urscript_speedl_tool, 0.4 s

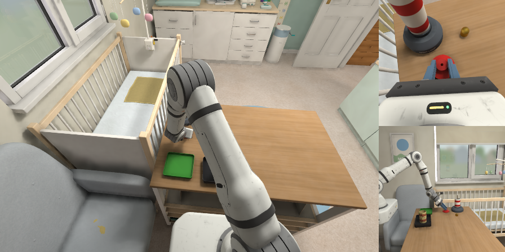R -17 749 624, 22 72 66, 95 1 -32, 28. Base. Head 4 49. Camera 787, 0 75 66, 100 0 0

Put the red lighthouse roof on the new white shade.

speedl(in_tool([0.021, 0.000, -0.022, 0.00, 0.00, 0.00]), a=5)
rq_move(253)
set_base([0.000, 0.000, 0.000])
set_head([0.00, 0.00])
